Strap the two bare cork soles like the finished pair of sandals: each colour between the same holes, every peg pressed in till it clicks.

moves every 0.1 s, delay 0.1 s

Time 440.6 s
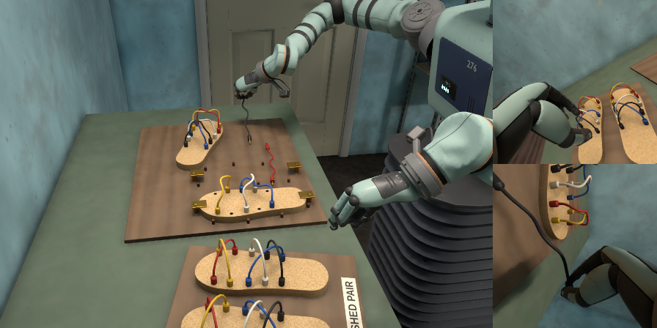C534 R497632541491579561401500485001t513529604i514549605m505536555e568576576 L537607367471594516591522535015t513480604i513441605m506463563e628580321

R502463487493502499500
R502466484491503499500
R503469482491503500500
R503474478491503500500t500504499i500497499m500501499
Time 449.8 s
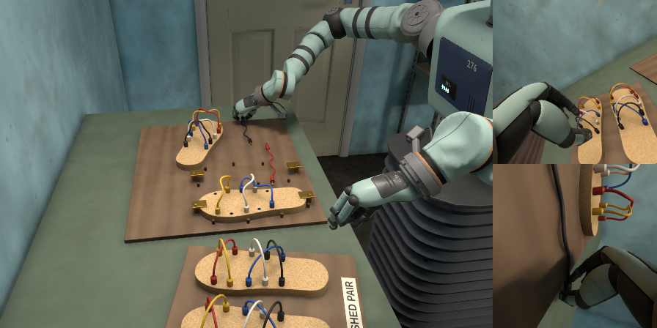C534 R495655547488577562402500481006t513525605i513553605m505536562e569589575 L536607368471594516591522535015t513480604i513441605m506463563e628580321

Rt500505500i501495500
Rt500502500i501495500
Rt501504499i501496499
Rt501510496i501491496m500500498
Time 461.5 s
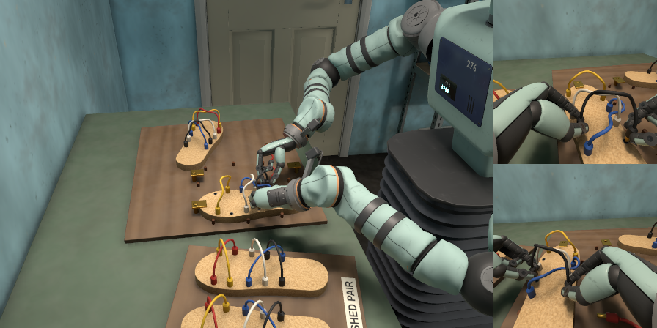C534 R511645446487568428402501519001t513530604i513548605m506538553e559618545 L506645428482570569597499526001t513470604i513451606m506462554e589622352

R501502499504500501500 L501503500501500499500
R501501499504500501500 L501502499
Lt501495498i500505498
R501500500501500500500 Lt501494498i500506498
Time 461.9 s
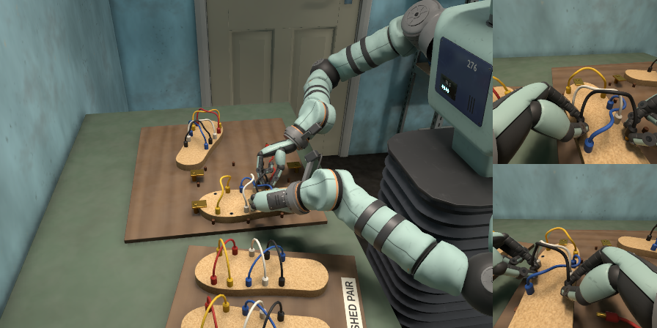C534 R511646446486572432402499519001t514530604i513548605m506538553e558618544 L506646428482570570597498526001t513470604i513451605m506462554e590622352

Lt501493498i501507497
Rt500512496 Lt501491498i501509497
Lt501489497i502510497m500500499
R501500500 L501500501t501488496i502511496
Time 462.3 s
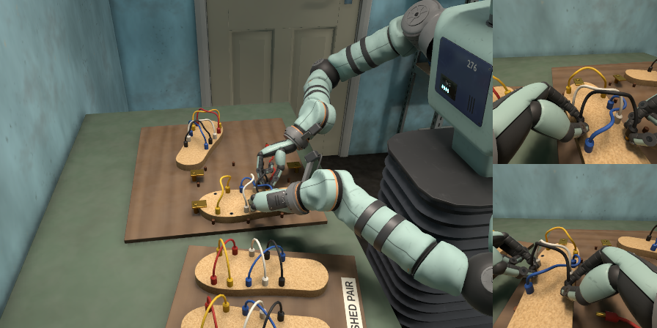C534 R511646446486572432402499519001t514530604i513548605m506538553e558618544 L506646428482570570597498526001t513470604i513451605m506462554e590622352

R501502500e497498500 L501501501t501488496i502512496
R501503500e498499499 L501502501i502512495
R500502500 L500503501
R501502500
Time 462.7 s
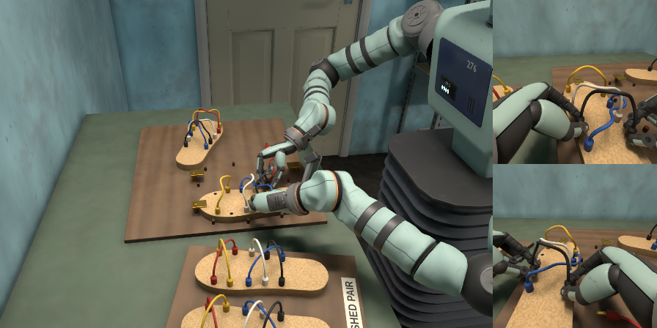C534 R511647446486572432402499519001t514530604i513548605m506538553e558618544 L506647428482570570597498526000t514470604i514452605m506462553e590623352

L501501500
hold
hold
Rt499506498i501493498 Lt500494498i500506498
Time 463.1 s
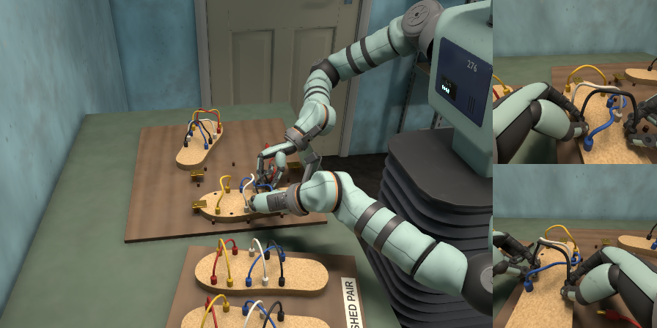C534 R511648446486572432402499519001t514530604i513548605m506538553e558618544 L506647428482569570597498526000t514470604i514452605m506462553e590623352

Rt499500500i500499500 L501500500t499500500i500500501
Rt500499500i500501500 Lt500501500i500499500
Rt500498500i500501500 Lt500502500i500499500
Rt500498500i500502500 Lt500502500i500498499
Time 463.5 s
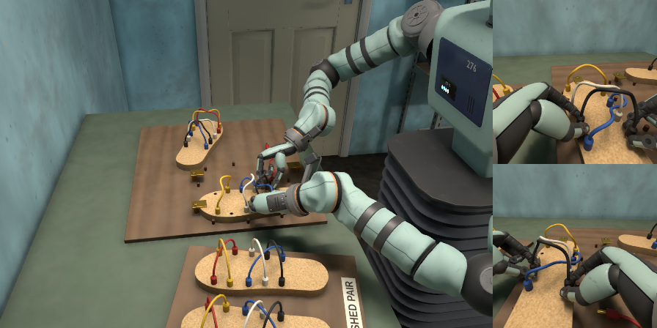C534 R511648446486572432402499519003t514528605i513550605m506538553e558618544 L506648428483570570597498526003t514472605i514450605m506462553e590623352

hold
hold
R501498500t500499500i500501500m500499503 Lt500501500m500501503
Rm500498504 Li499499500m500501506
R501497500t499499500m500499506 L501498500t499501500m500501506
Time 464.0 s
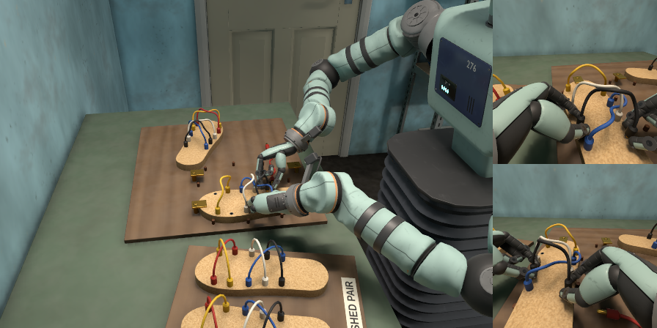C534 R511648446486572432402499519005t514526605i513552605m506537555e558618544 L506648428482570570597498526005t513473605i514448605m506463555e590623352

R501495500 L501496500m500500504
R500493500m500500503 L500493501m500500504
R500492500t499506500i500495500m499500504 L500491501t500495500i500503501
R499490500t500506500 L501490501
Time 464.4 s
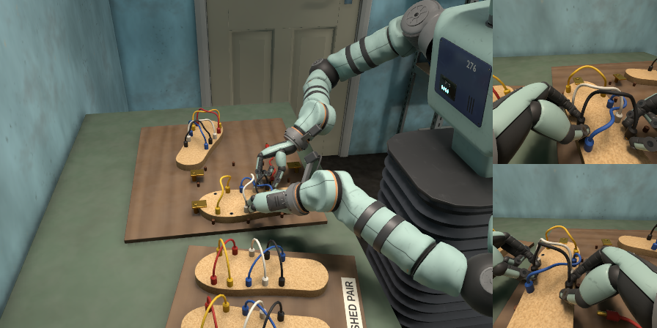C534 R511646446486572432402499519006t513526605i513552605m506536560e557617544 L506646428482570570597498526006t513474605i513447605m506464561e589622352

R499491500t500506500i500494500 L501491501t500495500i500504500
R500494500t501505498i501495498 L500493501t500495500i501507500
Rt501509497i502491497m500501498 Lt500495500i501506500
R501498500t501509497i502491497m501500498 Lt500495500i501507499
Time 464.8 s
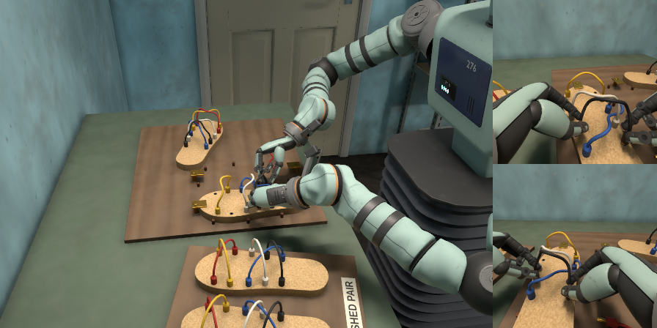C534 R510644445486572432402499519000t513532604i514546605m505536563e557616543 L506643428482570570597498526000t513468605i513452606m506464562e589622351

Rt500507498i501493498m501500497 L501499500t500494500i501508498
R501500501 L500500499t500493499i501508498
R500503501m500500498 L500502498t500492497i501509497
R500506501m500500498 L500505498t501489496i502512496m500500499
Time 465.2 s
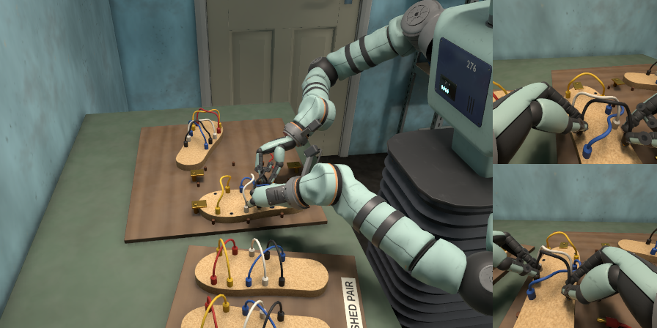C534 R510644445486572432402499519000t513532604i514545605m506536559e557617543 L505643428482570570597498526000t513467606i514454606m506464562e589621351

R500509501 L499508498m500500498
R499510500 L499510498e500501500
R499511500 L498510499m500500498e500502500
R498508500 L498509499e501503502
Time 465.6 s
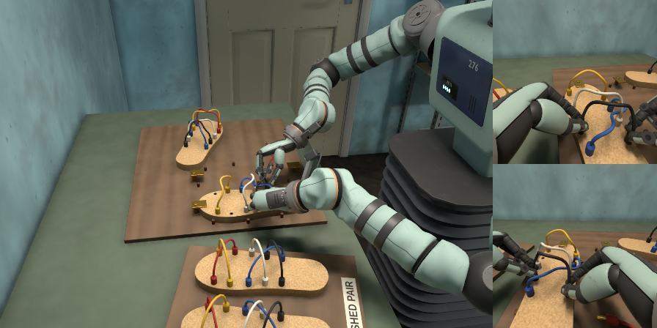C534 R511646446486572432402498518000t515532604i514544605m506536558e558618543 L505645427482569570597499526000t514468606i514456606m506463560e589622351

L498510499e502503502
R499507500t498508498m500500501 Lt499486495i502510496e501503501
Rt498510497i501493497 Lt499485495i502511496m500500499
Rt498511497i501492497 Lt498484494i501512495
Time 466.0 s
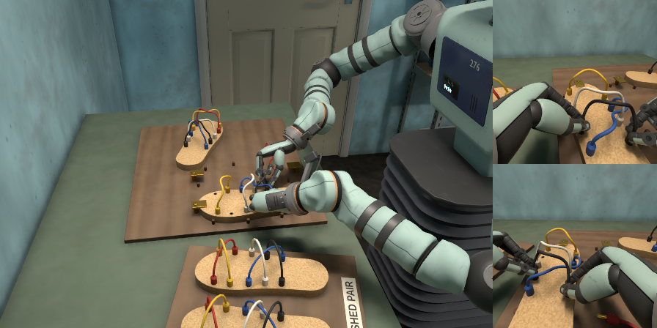C534 R511646446486571431402498518000t516532604i514544605m506536558e558618543 L505646427482569570597499526000t516468606i515457605m506463559e589622351

Rt498512496i501491496m500500499 Lt498483494i501513494m500500499
R498506500i501490496 L499507500t498482493i502514494m500500499
R498504500t498514495i501489496m500501498 L499505499t499481493i503515494m500500498
R499502500t498511496i501491497m500500499 L499501499t498484494i501512495m500500499
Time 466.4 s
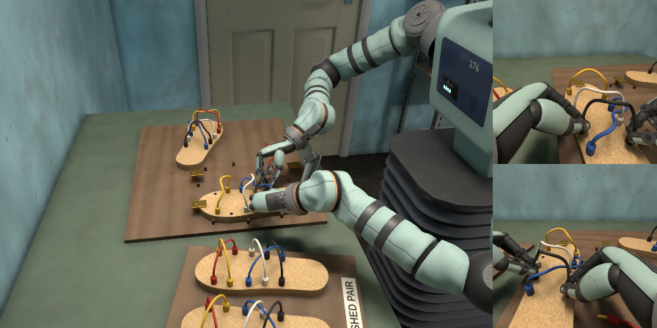C534 R510646446486571431402498518000t516532605i514543604m506536558e557618543 L505646427482569570597499526000t517468605i517458605m506463558e589622351

R499499501t497503498i500500499m500500502e498496500 L499498500t496494497i498502498m500500502
R499498501t497494499i499510500m500500505 L500497500t496505498i497490500m499500505
Rt497491500i499514501 Lt495509499i496485500
R501497501t497491500i499513501m500500503 L501497499t496510499i497484500
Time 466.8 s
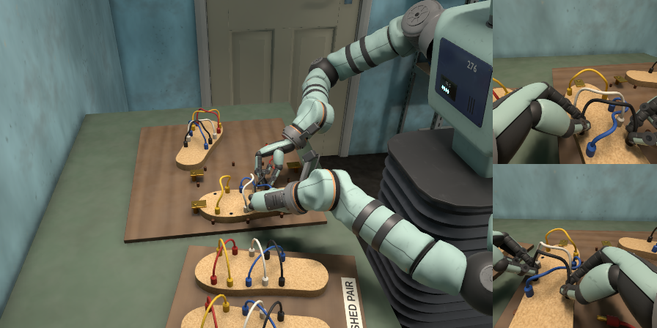C534 R510646446486572432402499518001t515528604i514548604m506537560e557617543 L505646427483570570597498526000t516471605i514454605m505464560e589622351

R503496502t497493500i499507501 Lt497508499i499492500m500500501
R503494505t499497500i500502500 L502495498t499503500
R503491510502500500500t499500500 L503492494t500500501
R503490515505499499500t500501500 L502487489499500500500
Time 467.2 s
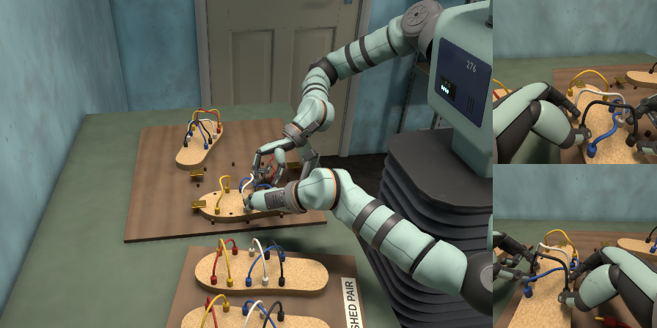C534 R510644447486572432402499519013t512521604i513557605m506537562e557615546 L505644426482570570597498526013t512479604i513444605m505463562e589620350

R503492519509498498500 L500482485497500499500
R502495520513497498500 L498479483494500498500
R502498521516497497500e490477506 L496477482492499497500
R502500521518497497500e490477504 L494477482491499496500
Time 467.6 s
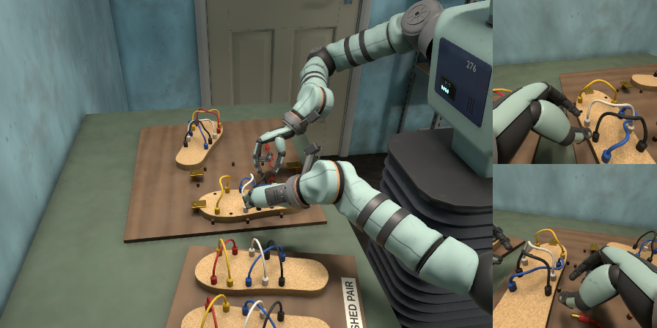C534 R511642456490583444401498515012t512522604i513557605m506537562e554607550 L504637419484574565596498527012t512478605i513443605m505463562e587612344

R502500521518497498500e491481502 L494477483490500496500
R502500521518497498500e493483501 L494477483490500496500
R502501521518497498500e493485500 L494477483490500496500
R502501521518497498500 L493477483490500496500
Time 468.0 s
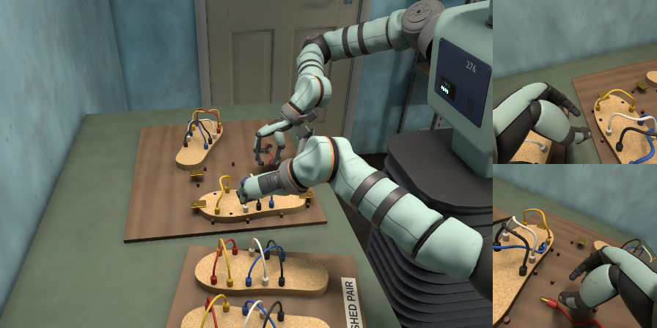C534 R512643466495595469401498510012t512522604i513557605m506536562e551599552 L501627410488584553596496528012t512478605i513443605m505463562e581599341

R502501521518497498500 L493478483490500496500
R502500521518497499500 L493477483489500496500t500502499i500498500
R503501520518497499500 L494477483490500496500
R503502520518497499500 L494477483490500497500
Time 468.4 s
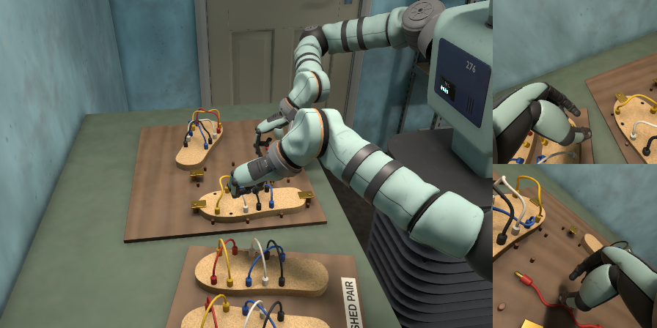C534 R512644477498600496400498505012t512522604i513557605m506536562e549594551 L498618402494592539596494528013t512479605i513443605m505463562e577589341

R502501521518497499500 L494477483490499497500t500501500
R502501521518497500500 L494479484491499496500
R503502520518497500500 L495483488493500497500
R503503520518498500500 L497488492495500498500
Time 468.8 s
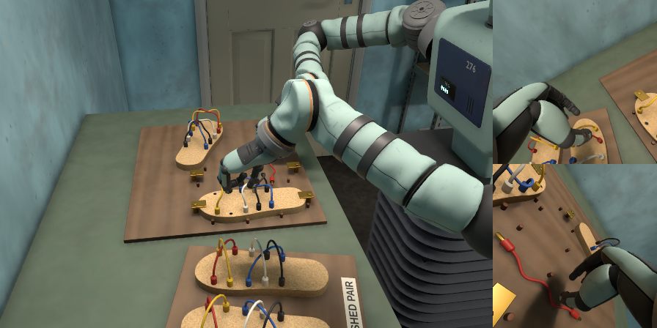C534 R513646487498597523400498499012t512522604i513557605m506536562e548591550 L495609394499597526595493530015t512480604i513442605m505463562e574581342

R502502521518498500500 L500493495497500499500
R502502520518497501500 L501496498
R503502518516497501500 L501498500499500500500
R503501514512498501500
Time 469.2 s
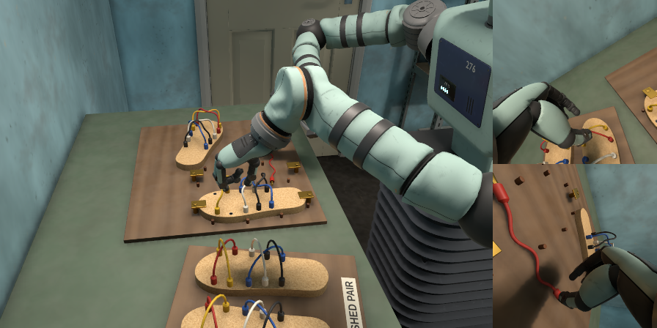C534 R514647497496587548400498495012t512522604i513557605m506536562e547591549 L494607392500597522595493530015t512480604i513442605m505463562e573579343

R502500509508499500500
R501500505504500500500
R501499502
hold
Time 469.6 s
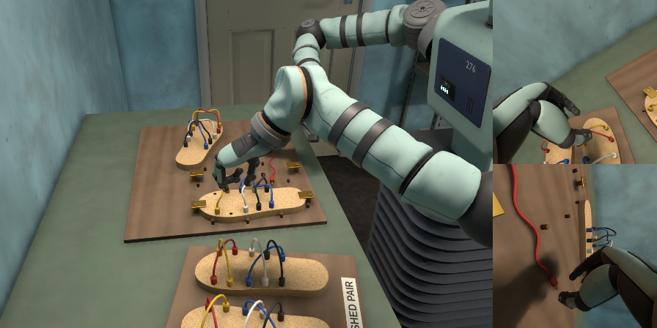C534 R514648501495582557400498493012t512522604i513557605m506536562e547591549 L494607392500598522595493530015t512480604i513442605m505463562e573579343

hold
R500502499500499500500
R500507498
R500511498500498500500
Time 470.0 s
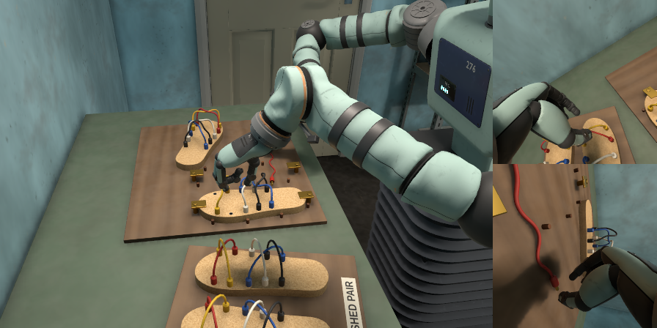C534 R514649500494582557400498492012t512522604i513557605m506536562e547592549 L494607392500598522595493530015t512480604i513442605m505463562e573579343

R500513498
R500510499
R501505500
R501502500
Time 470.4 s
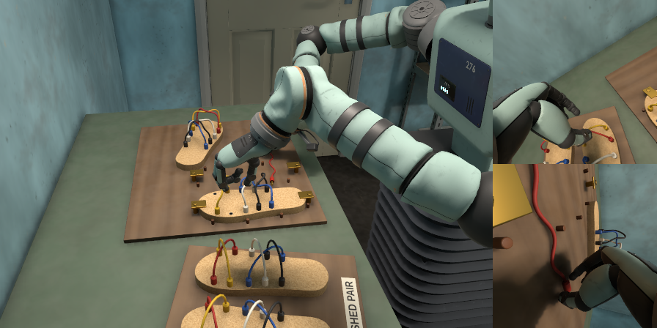C534 R513654500493582557400498491012t512522604i513557605m506536562e547595548 L494607392500598522595493530015t512480604i513442605m505463562e573579343

Rt501500500
hold
Rt502502500i500498500
Rt501504500i500496500
Ri500496500
Rt502505500i501495500
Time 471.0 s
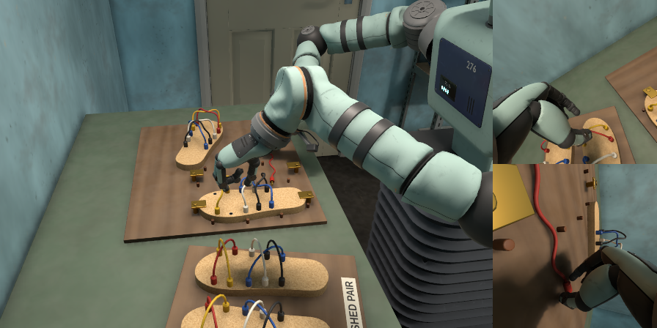C534 R513654499493582557400498491011t511523604i512556606m506536562e547595548 L495607392500598522595493530015t512480604i513442605m505463562e573579343

Rt502505500i501494500
R502501502t502505500i501493500
Rt501505500i501492499
Rt501505500i501490499
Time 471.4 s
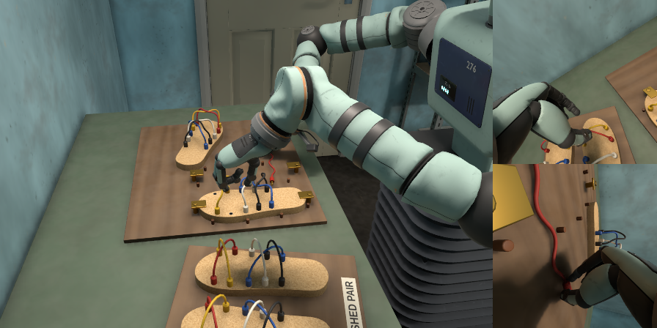C534 R513654499493582557400498491006t512527605i512554607m506536562e547595548 L495607392500598522595493530015t512480604i513442605m505463562e573579343

Rt501506500i501489499
Rt501506500i502489499
Rt501506500i502489498
Rt501503499
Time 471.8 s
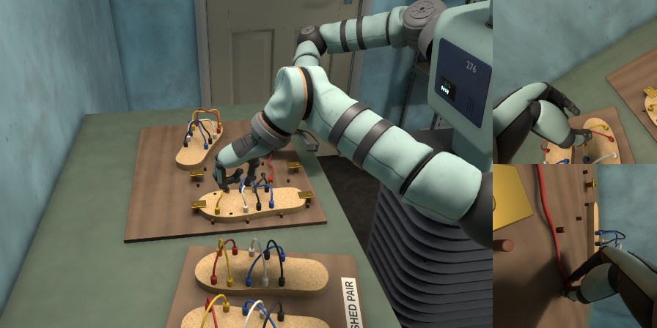C534 R513654499493582557400498491000t512531605i513551607m506536562e547595548 L495607392500598522595493530015t512480604i513442605m505463562e573579343

Rt501507497i502487496m500500499
Rt501508497i502486496m500500497
Rt502509497
Rm500500497
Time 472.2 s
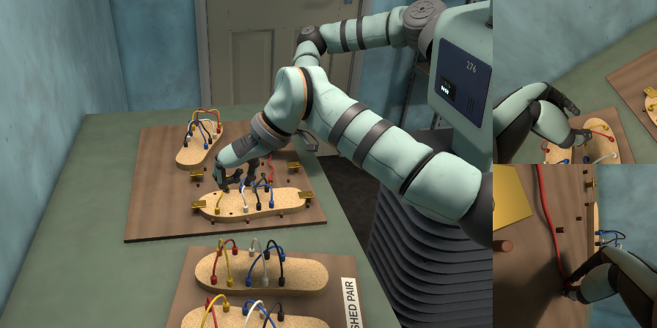C534 R513654499493582557400498491000t512531605i513550607m506537560e547595548 L494607392500598522595493530015t512480604i513442605m505463562e573579343

Rm500500497
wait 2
Rt501508498m500500497
hold
R502502507
R501502513
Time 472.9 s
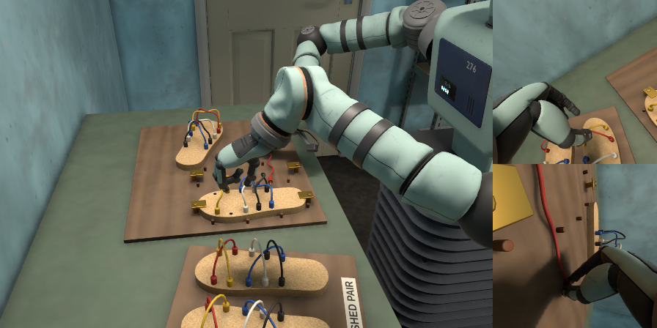C534 R513654499493582557400498490000t512531605i513550607m506537555e548595548 L495607392500598522595493530015t512480604i513442605m505463562e573579343

R500502523501500499500e506492515
R500502531502499499500e509489520
R499502535502499499500e512490522
R499502537502500499500e514490523
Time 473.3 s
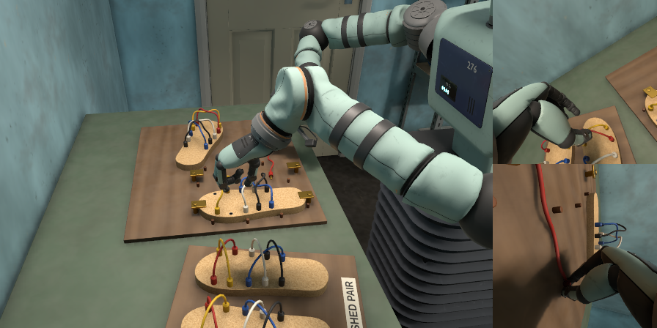C534 R512654509492581558401498489000t512530605i513549607m506537554e551590556 L495607392500598522595493530015t512480604i513442605m505463562e573579343

R499502537503500500500e514489522
R499502537503500500500
R499502537502500499500
R499502537502499499500
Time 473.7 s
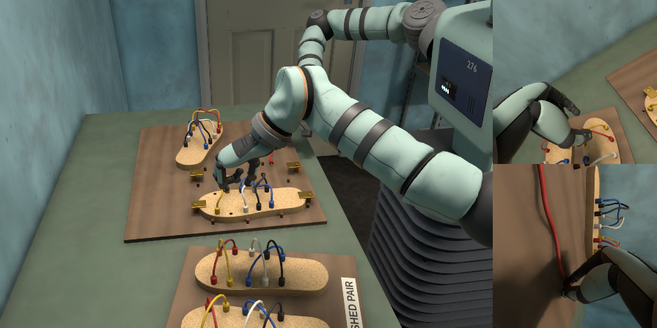C534 R511654524492579561401499489000t512530605i513548607m506537554e558585566 L495607392500598522595493530015t512480604i513442605m505463562e573579343

R499502537503499499500
R499502537503500500500
R499502534502500500500
R499503530
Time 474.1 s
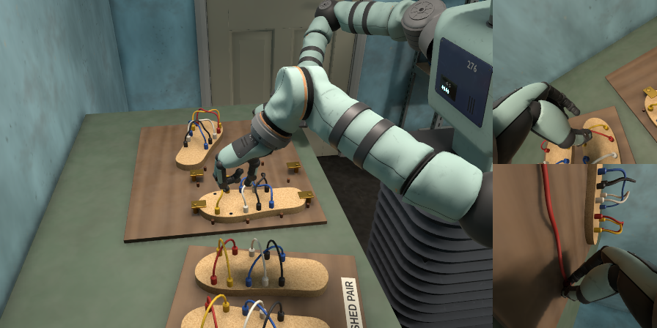C534 R510654538491576564401499487000t512530605i513548607m506537554e565581573 L495607392500598522595493530015t512480604i513442605m505463562e573579343

R500504524
R501504518500500499500
R501505514
R500503508t502507498i501492498m500501500
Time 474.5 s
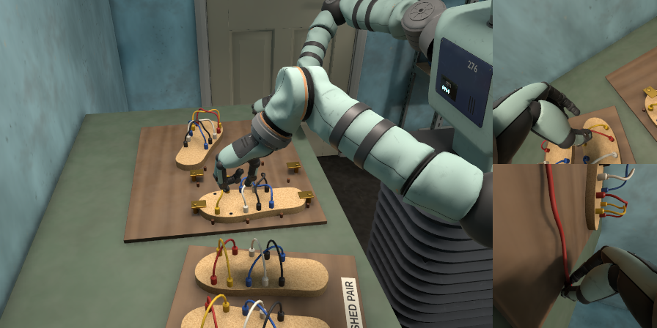C534 R510655547491576564401500487000t511529605i513548607m506537554e568579576 L495607392500598522595493530015t512480604i513442605m505463562e573579343

Rt501503499i501497499m500501500
Rt500499500i500501500m500499500
Ri500502500m500499500
Rt500499499i499503500
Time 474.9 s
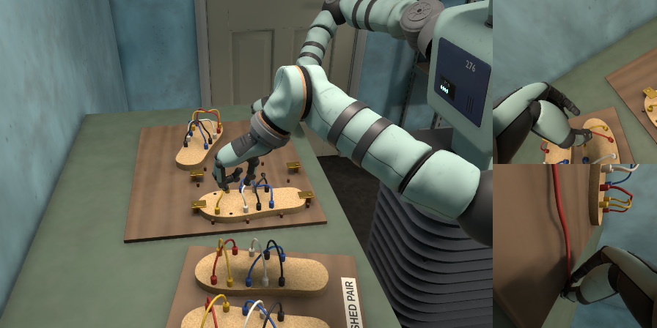C534 R510656548492576564401500487003t512527606i513548607m506537554e569579576 L494607393500598522595493530015t512480604i513442605m505463562e573579343

Rt500499499i499504500
Rt500496499i498511500m500500501
Rt501494499i499514499m500500504
Rt501496500i499510499m500500505
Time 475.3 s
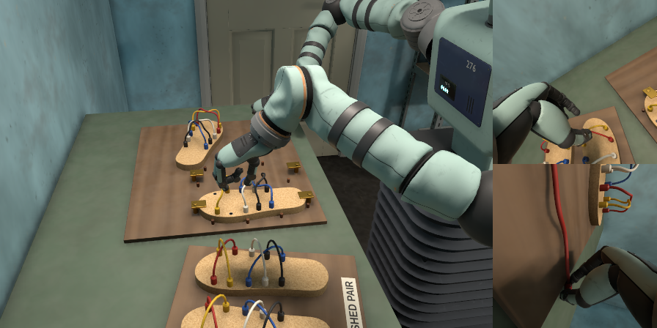C534 R510656548492576564401500487005t512525605i513549607m506536555e569579576 L494607393500598522595493530015t512480604i513442605m505463562e573579343

Rt501501500i500503499m500500505
Ri500497499m499500504
Rm499500502
Rm500500502
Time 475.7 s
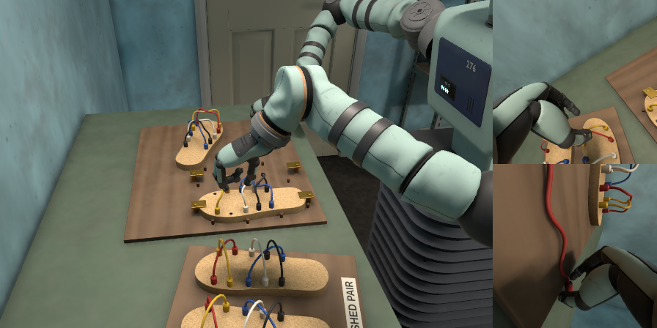C534 R510656548492576564401500487010t513523605i512557606m505536561e569579576 L494607393500598522595493530015t512480604i513442605m505463562e573579343

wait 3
R501498500
R502497499
hold
hold
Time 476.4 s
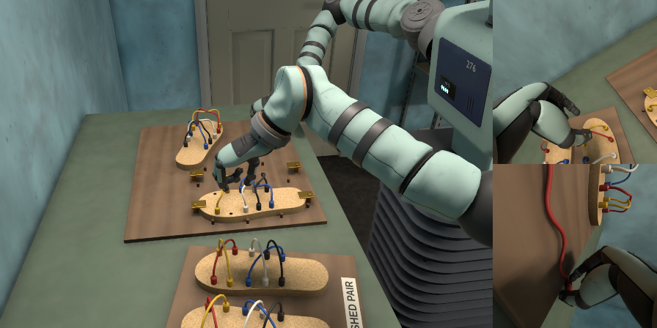C534 R510655548492576564401500487009t513524605i512555606m506536562e569579576 L494607393500598522595493530015t512480604i513442605m505463562e573579343

hold
R501498500t500503500i501496500
Rt500505500i501493500
Rt500505500
Rt500505500i501493500
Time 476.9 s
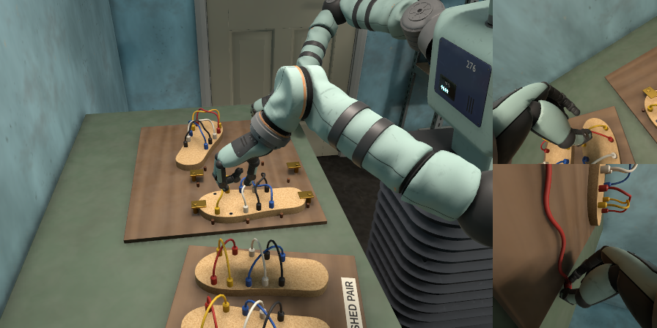C534 R510655548492576564401500487003t513528605i513550606m506536562e569578576 L494607393500598522595493530015t512480604i513442605m505463562e573579343

Rt500501499i500496499
Rt500506498i501493497m500501499
Rt501512496i502488495m500500498
Rt502515495i503486494m500500497
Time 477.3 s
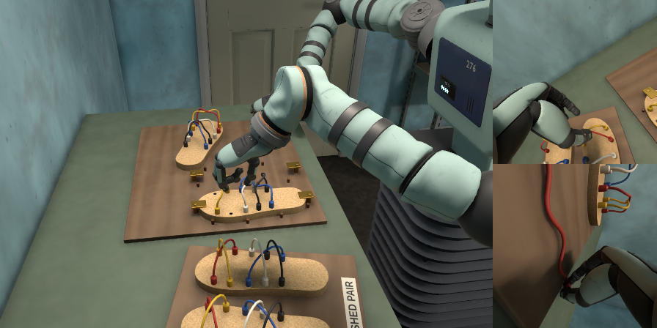C534 R510655548492576564401500487001t513528604i513547605m506537561e569578576 L494607393500598522595493530015t512480604i513442605m505463562e573579343

hold
Rt502515495m500500497
Rm500500497
Rt502514495
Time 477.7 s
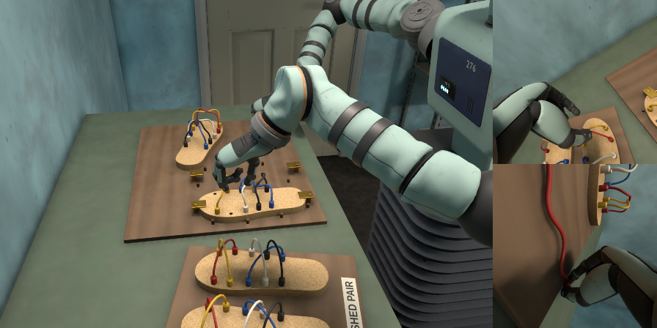C534 R510655548492576564401500487000t513529604i516547605m506536558e569578576 L494607393500598522595493530015t512480604i513442605m505463562e573579343

R501498499m500500497
hold
R501496499e497497498
R501493500m500501498
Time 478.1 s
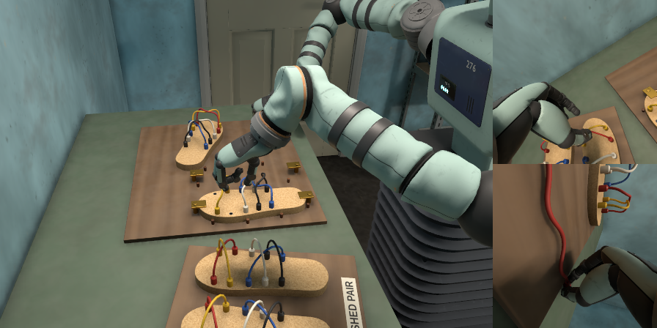C534 R510655548492576564401500487000t513529604i516548606m506536555e569578576 L494607393500598522595493530015t512480604i513442605m505463562e573579343

R501490500
R501487499
R501485500
R501488500
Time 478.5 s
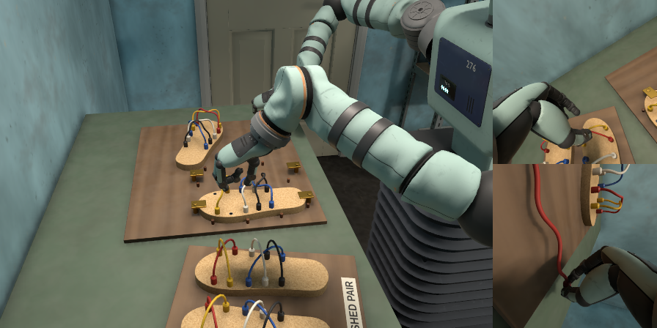C534 R510651548492576564401500487000t513529604i516548606m506537553e569576577 L494607393500598522595493530015t512480604i513442605m505463562e573579343

R501492499t503514495m500500499
R501495500
hold
hold
